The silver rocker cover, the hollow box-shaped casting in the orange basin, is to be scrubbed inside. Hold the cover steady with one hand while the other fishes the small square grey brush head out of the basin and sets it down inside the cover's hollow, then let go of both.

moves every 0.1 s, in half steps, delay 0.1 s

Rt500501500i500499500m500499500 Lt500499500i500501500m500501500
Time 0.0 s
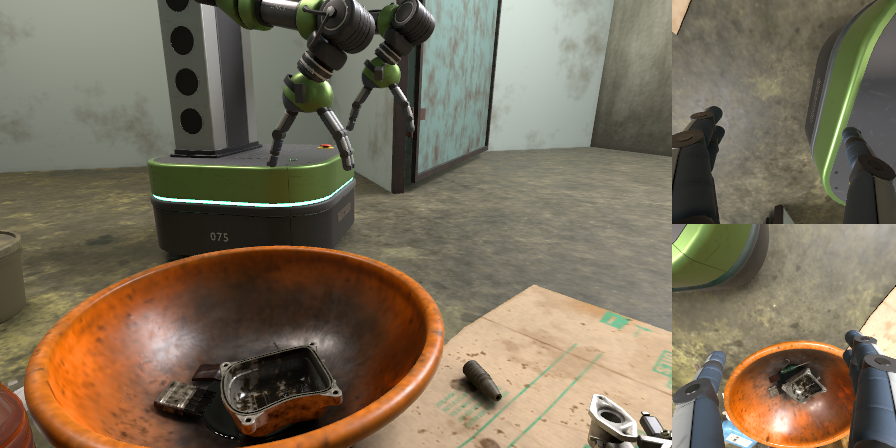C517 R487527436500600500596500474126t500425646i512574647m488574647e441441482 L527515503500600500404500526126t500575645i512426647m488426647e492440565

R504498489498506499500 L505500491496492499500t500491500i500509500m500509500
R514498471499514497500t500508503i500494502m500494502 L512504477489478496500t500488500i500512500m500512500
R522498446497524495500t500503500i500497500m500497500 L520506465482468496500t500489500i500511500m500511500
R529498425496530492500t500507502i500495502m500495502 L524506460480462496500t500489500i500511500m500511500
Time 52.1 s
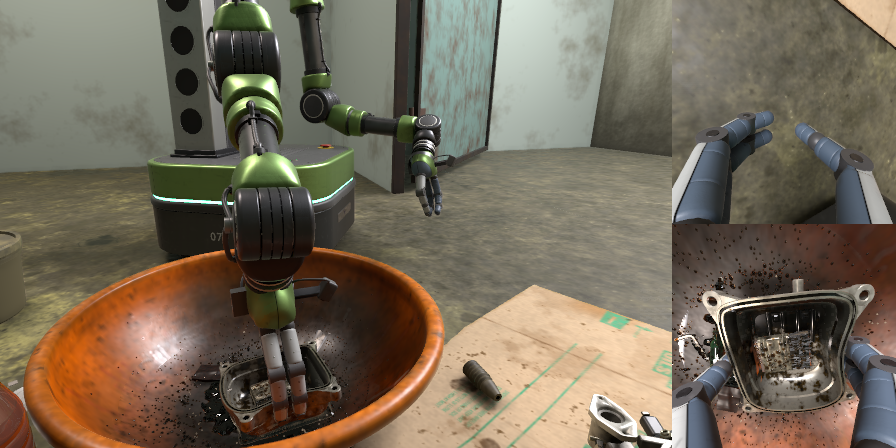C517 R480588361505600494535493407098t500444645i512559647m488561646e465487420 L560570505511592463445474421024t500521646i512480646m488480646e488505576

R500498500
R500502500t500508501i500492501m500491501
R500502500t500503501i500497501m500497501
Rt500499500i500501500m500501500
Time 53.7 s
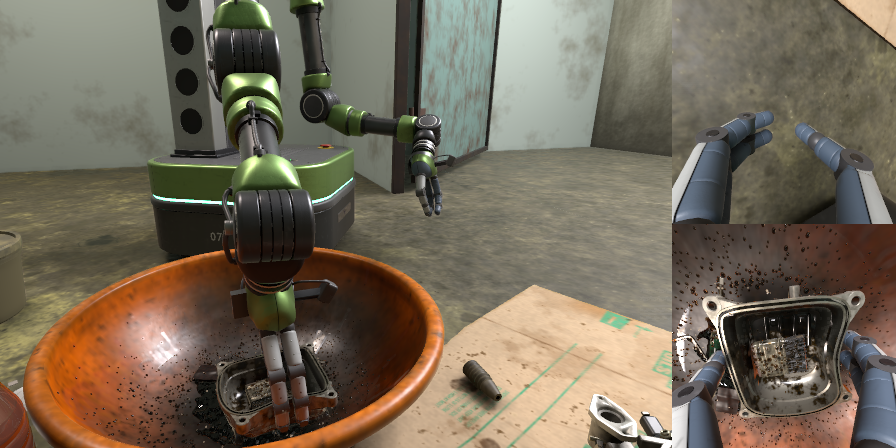C517 R480588361505600494535493407124t500429645i512570647m488569646e465487420 L560570505511592463445474421024t500521646i512480646m488480646e488505576

R500480500
R500460500
R500434500494500498500
R499420502489500496500
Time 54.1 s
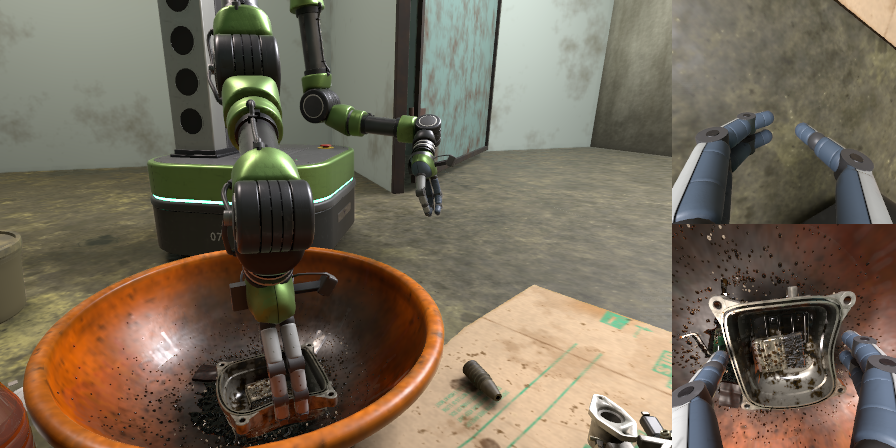C517 R480583361505600494535492407124t500429645i512570647m488569646e464490424 L560570505511592463445474421024t500521646i512480646m488480646e488505576

R499420504477500494500
R498426506465500491500
R497428508463500490500
R498426506465500491500
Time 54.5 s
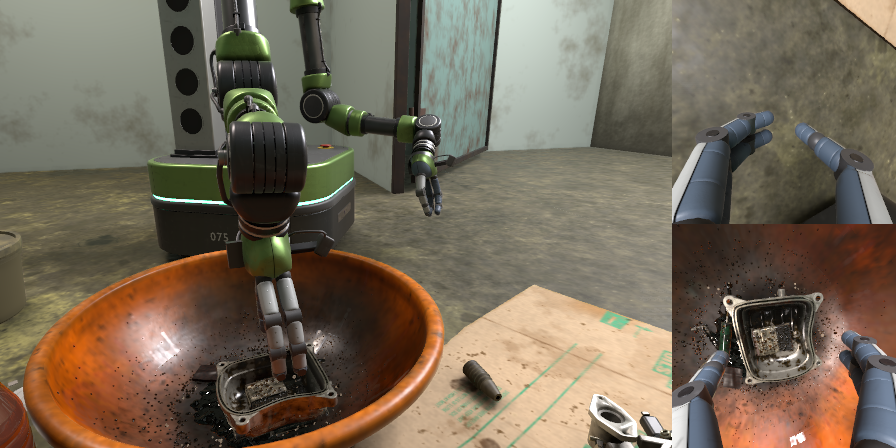C517 R480570361509597478534476409124t500429645i512570647m488569646e460499440 L560570505511592463445474421024t500521646i512480646m488480646e488505576

R499426504471500492500
R499434504475500494500
R499454502482500496500
R499476502
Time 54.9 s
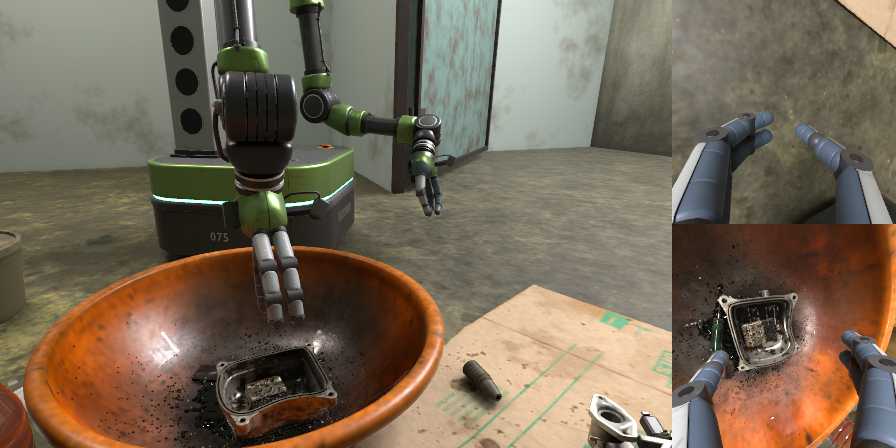C517 R480559362513592463533461414124t500429645i512570647m488569646e457502451 L560570505511592463445474421024t500521646i512480646m488480646e488505576

hold
hold
hold
hold
